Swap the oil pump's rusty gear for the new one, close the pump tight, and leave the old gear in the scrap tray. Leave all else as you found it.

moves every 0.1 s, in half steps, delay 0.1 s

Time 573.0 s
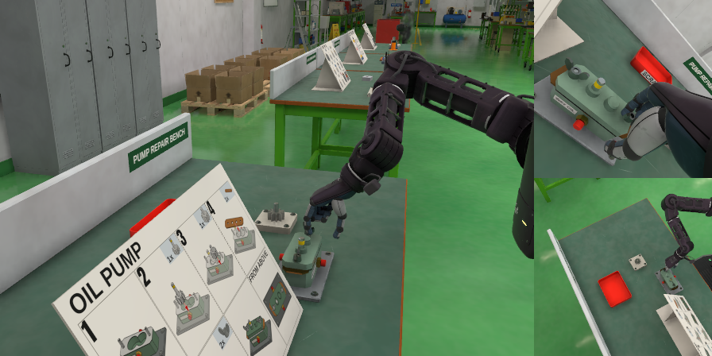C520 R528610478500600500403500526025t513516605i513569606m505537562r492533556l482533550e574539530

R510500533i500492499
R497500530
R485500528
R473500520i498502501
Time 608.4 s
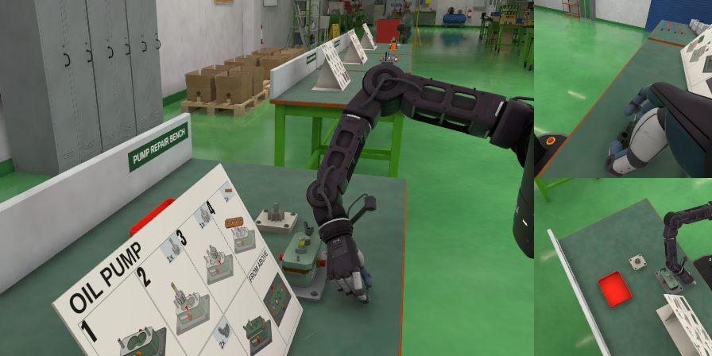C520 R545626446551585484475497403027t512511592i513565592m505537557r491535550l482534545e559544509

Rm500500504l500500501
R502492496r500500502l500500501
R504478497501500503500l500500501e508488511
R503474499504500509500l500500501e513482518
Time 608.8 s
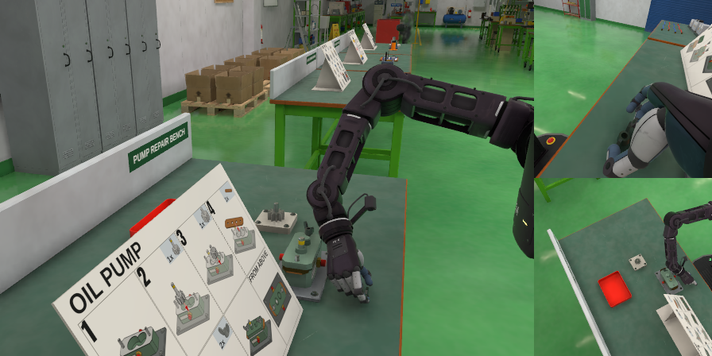C520 R545626446551585484475497403032t513508592i513570592m505537562r491535552l481534547e559544509

R503478499506500519500r500500502l501500501e516476520
R505482498508500527500l501500501e517466514
R505482498510498533500l501500501
R505482498510498535500r500499501l500500501
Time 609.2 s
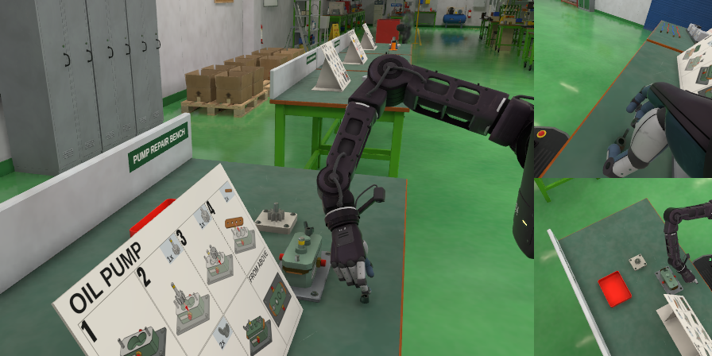C520 R545621446540591487475497403032t513508592i513570592m505537562r491535554l482534548e562538512

R507482499510500535500l500500501
R506482501511504533500
R503484504513510530500
R498484508511518522500
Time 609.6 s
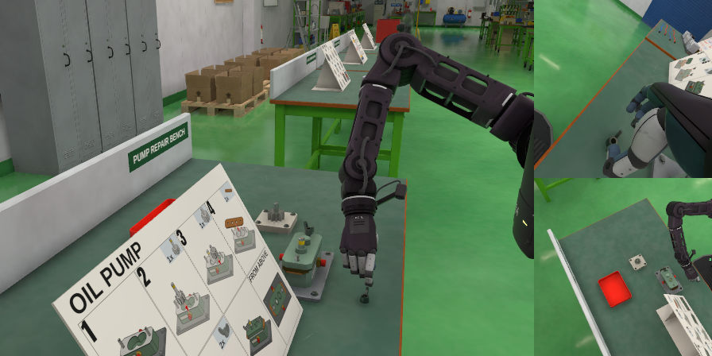C520 R546618447515599495475499403032t513508592i513570592m505537562r492534555l482534549e566527511

R495484513508526514500
R492486514506532510500
R491486516505536507500e515474494
R490486518505536507500
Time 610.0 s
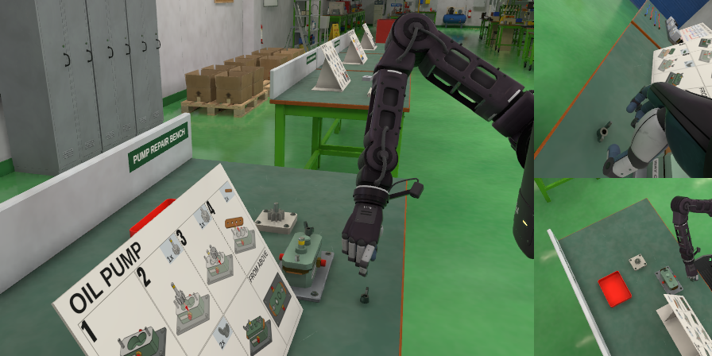C520 R544614450501600501455501411032t513508592i513570592m505537562r492534555l482534549e570517508

R492488519507534508500
R493488517507534508500e512482495
R491486516507534508500
R490486518507534508500
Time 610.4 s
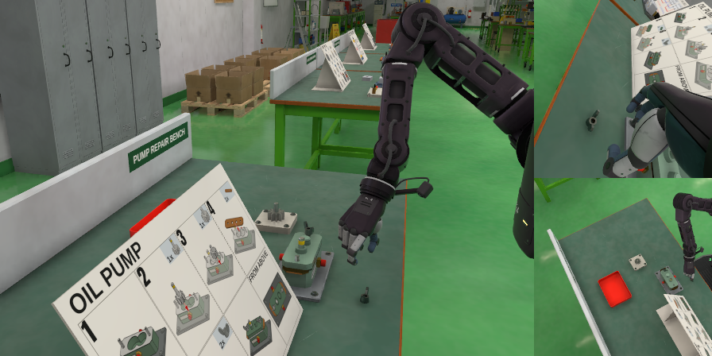C520 R542612455496600505433502426032t513508592i513570592m505537562r492534555l482534549e573513507

R490486519505534507500e509492500
R485484528502534505500e513500523
R476480544496534500500e522504544
R468474560490532497500e533506561
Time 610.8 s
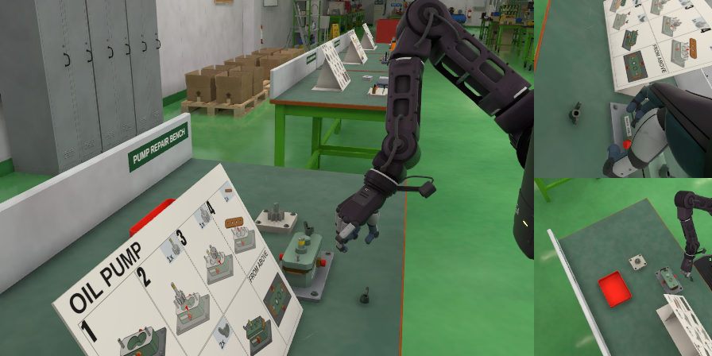C520 R539609460494599509418500443032t513508592i513570592m505537562r492534555l482534549e575512508

R460472569488530493500e541508568
R449478573488524493500e536518563
R438486569493514496500e521526550
R439494553496506498500e506526531
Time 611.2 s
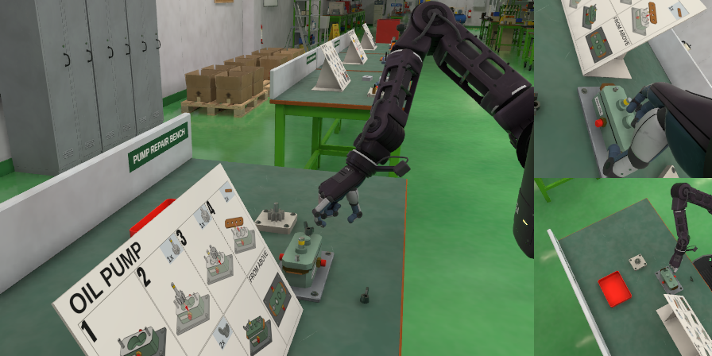C520 R531604474499600501407500462032t513508592i513570592m505537562r492534555l482534549e583514522

R453498536e499520518
R471498520e498512508
Re500506504
hold
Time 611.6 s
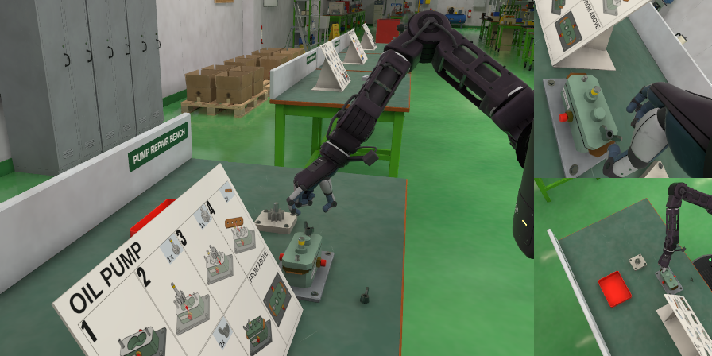C520 R520603483500600499407500464032t513508592i513570592m505537562r492534555l482534549e583518526

hold
R501500498
Rt500500501i500501502m500500501
Rt501497506i501505508m500500510
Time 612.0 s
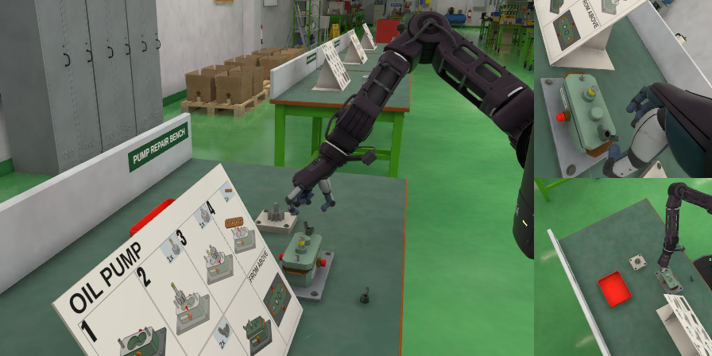C520 R520603483500600500407500464032t513508592i513570592m505537562r492534555l482534549e583519526

Rt501491511i502512512m499511529
Rt501485511i504516510m499537540
Rt500485507i506512505m500549533
Rm501542516
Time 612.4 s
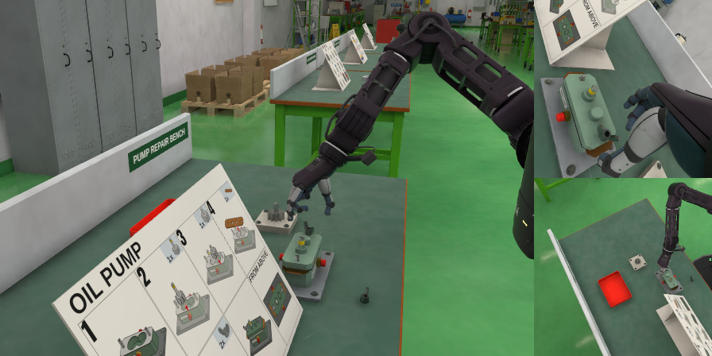C520 R520603483500600500407500465070t514494604i516588604m504566603r492534555l482534549e583519526

Rt499495499i504502500m501524502
hold
hold
R501500498t499515501i500488501m500489500l500499501
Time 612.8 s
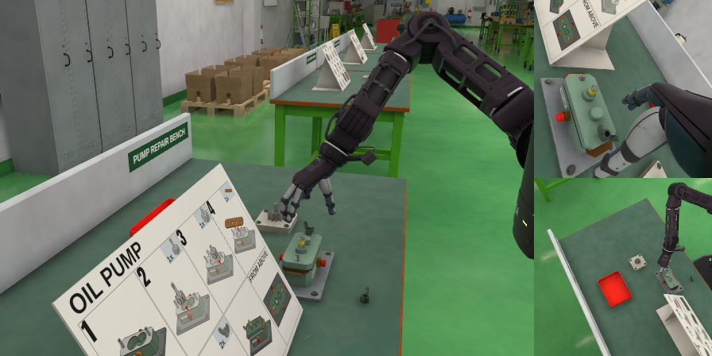C520 R520603483500600500407500464081t513490603i520589604m505589605r492534555l482534549e583519526

R501502498502498501500t499517501e500510509
R501504498i500488500m500488500e500516513
R501504498500498500500t500512500i500491500m500488500e500516513
R500504496t500514500i500489500m500488500e501514512
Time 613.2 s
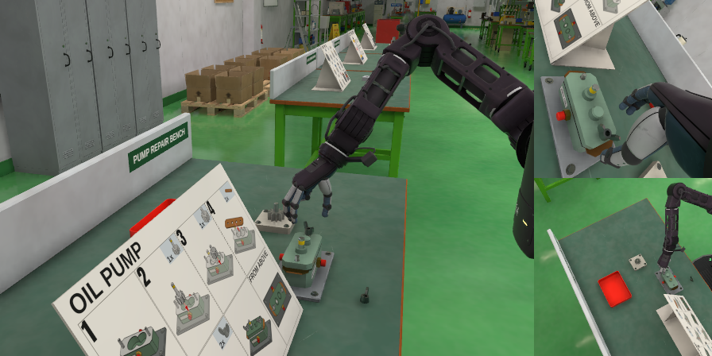C520 R520604484500600500407500464058t512506604i520576605m505577605r492534555l482533550e583520528

R501504498500498500500t500513500i500488500m500488500l501500500e501514510
R501504498t500505500i500489500m500488500e501514510
R501504498500498500500t500503500i500495500m500495500e501514512
R501504498t500502500i500495500m500495500e501514512
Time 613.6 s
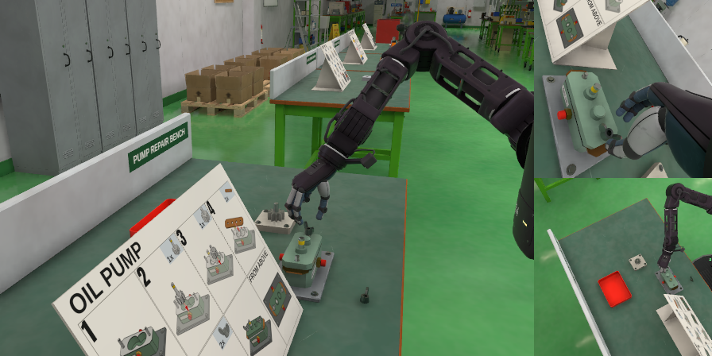C520 R520605483500600500407500462032t512517604i520562606m505562606r492534555l482533550e583523530

R501502498500498500500t500504499i500498499m500499499e502516513
R501504498t500502500i500498500m500498500e501516510
R499504497t501503499i500497499m500497499e500514509
R501504498500498500500t500498500i500501500m501500500e500514509
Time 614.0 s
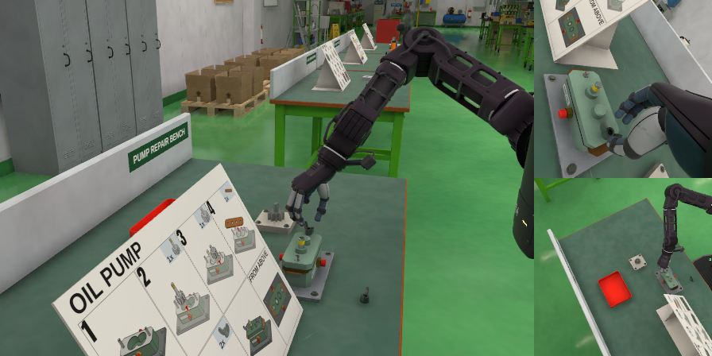C520 R520606484500600500408500461027t512520604i520559605m505560605r492534555l482533550e583527532

R502504496t500499500i500499500m501500500e501514510
R502504496t500499501i500501501e501516510
R501504498e501516510
R501502498502498501500e501516510
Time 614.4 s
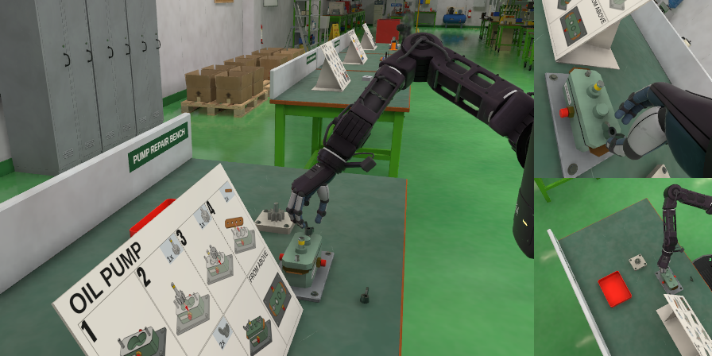C520 R520607483500600500408500460027t513520604i520559606m506559605r492534555l482533550e583530534

R499504497e501516510
Re501516507
R501506498
R501518498500498500500e501528514
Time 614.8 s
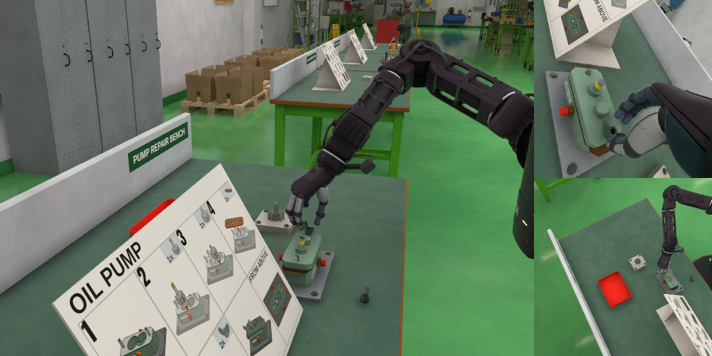C520 R520608483500600500409500460026t513520605i520559606m506559605r492534555l482533550e583533536

R501526498e497540514
R501518498e499528511
R501506498e502510505
hold
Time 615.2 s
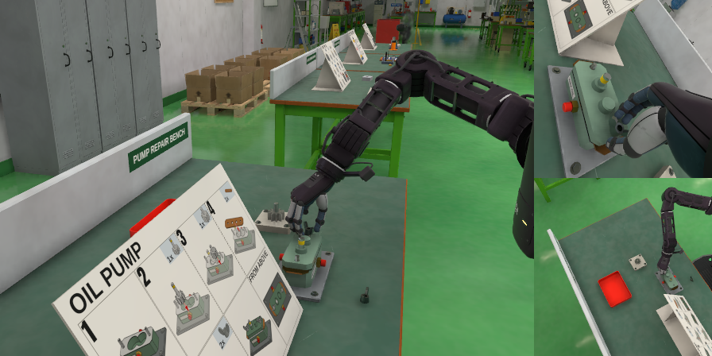C520 R520612484500600500409500459026t513520605i520559606m506559605r492534555l482533550e582539538

hold
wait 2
Rt500506500i500493500m500495500
hold
Rt500506499i500493499m500495500
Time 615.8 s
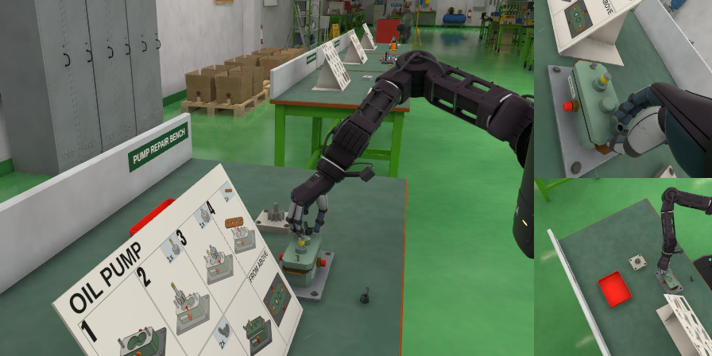C520 R520612484500600500409500459022t513522605i520556606m506557605r492534555l482533550e583539538

Rt500506499i500493499m500495500
Rt500505500i500494500m500495500
Rt500499500i500495500m500495500
Ri500501500m500495500
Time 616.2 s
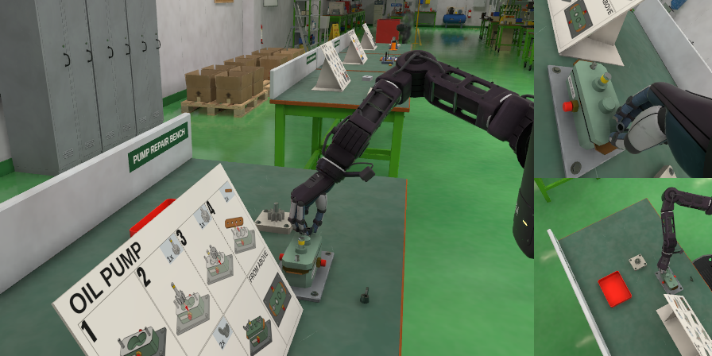C520 R520612484500600500409500459011t512527605i520550606m506551605r492534555l482533550e583539538

Rt501505499i499497499m499499500
Rt501511497i499495498m499498498r500500498l500500499
Rt501510498i499495499m499499499l500500498
Rm500498499r500500497
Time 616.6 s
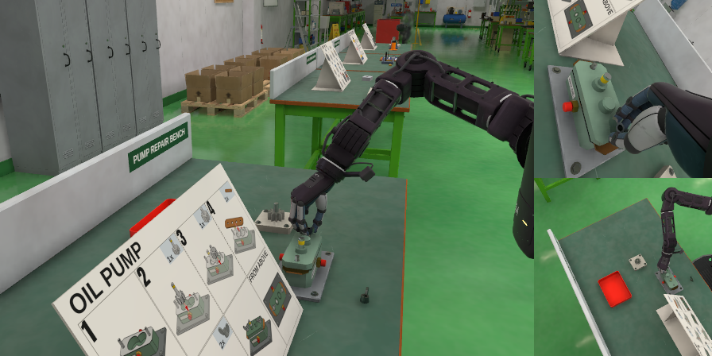C520 R520612484500600500409500459009t512528604i520549606m505550605r492534554l482533549e583539538

Rm500497499l501500498
R499494497t501507498i499495498r500500498l501500498
R499484497m500496498r500500498
R501476498r500500498l500500498e510498507
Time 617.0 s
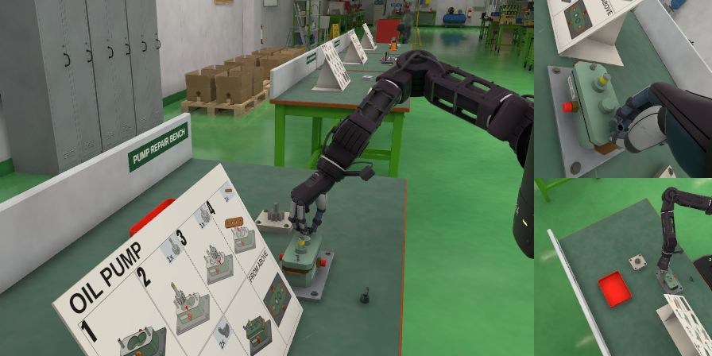C520 R520611484500600500409500459009t512528605i520548606m505550605r492533552l483533547e583539538

R502476496t501508498r500501498e510504510
R502484496l500501499
R501492498l500501499
R501496498r500501499
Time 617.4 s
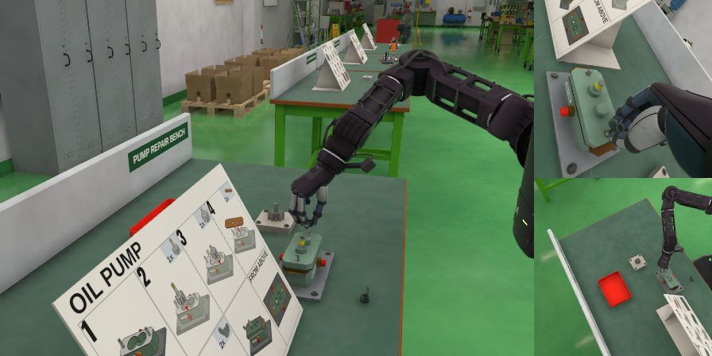C520 R520607483500600500409500459009t512528605i520548605m505550605r492534550l482533545e584539539

Rr500501498l500501499
Rt501509498l500501499
R512500495
R531500489t501509497r500501499
R550502484i499495499l500500499
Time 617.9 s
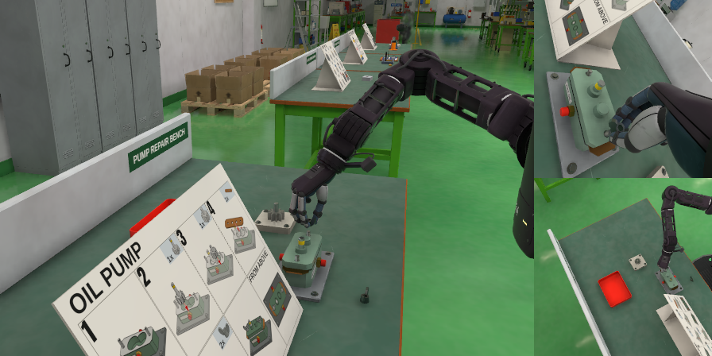C520 R520607483500600500409500459009t512528605i520548605m505550605r492535548l482535544e584539539

R563504480t502509497
R565510481500506500500t502509497i499494498m500496498
R559516484500516500500
R543520487500526500500
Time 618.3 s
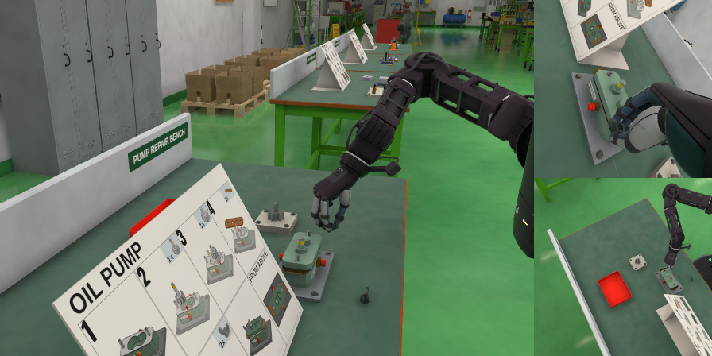C520 R533608480499600500408499460008t512528604i521548606m505550605r492536548l482535543e589541543

R525524491498532499500
R514526492499534497500e476518489
R510528494501536498500e471516486
R510526494500536500500e469524481
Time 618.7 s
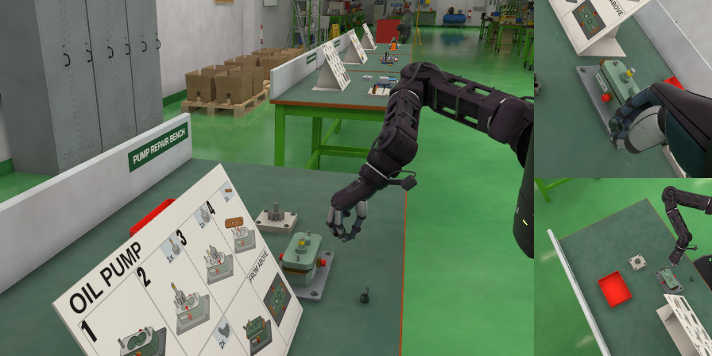C520 R539613478500600500402500482008t512528604i521548605m505550605r492536548l482535543e586546542

R510526494500536500500e468522480
R511526497500536500500e469520478
R512526495500534500500e464508469
R510526494502530501500e464506469
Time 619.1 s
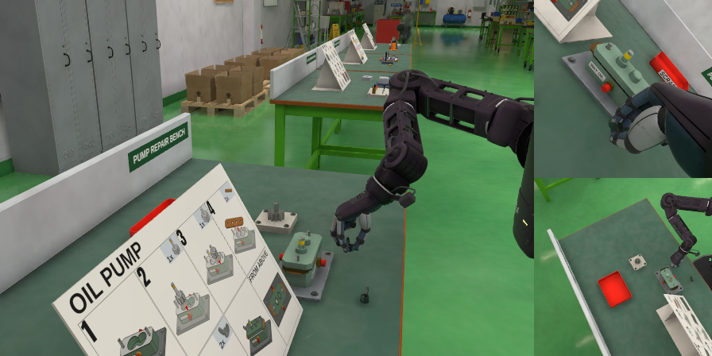C520 R541619478500600500400500509008t512528604i521548605m505550605r492536548l482535543e579551538

R507526495502524501500t503510497r499500499e470510475
R504528497500514500500e479508480
R501530498500506500500e484502484
R501524498e487498486
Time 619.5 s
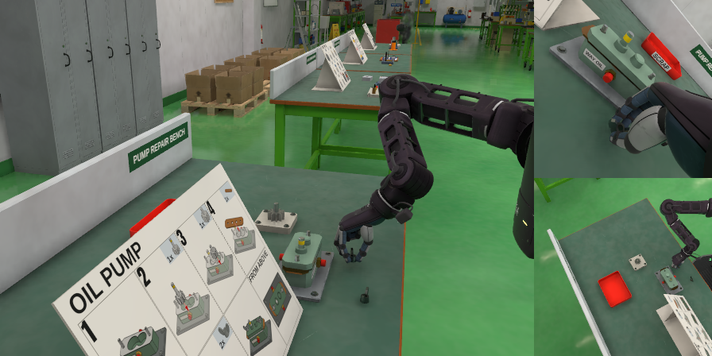C520 R543625477499600500404499526008t512528604i521548606m505550605r491536547l482535543e573552533

Re496500495
hold
hold
hold
